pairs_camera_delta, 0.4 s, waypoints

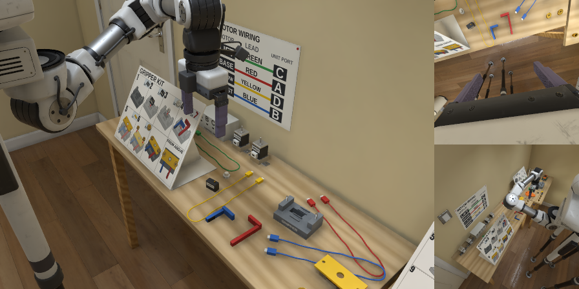R -29 -54 760, 0 83 55, 59 45 -67, 110. Base. Camera 766, 0 -83 -55

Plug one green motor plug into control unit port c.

position x=+0 y=+0 z=+0 | base forward=+16 left=+78 turn_left=+0.5
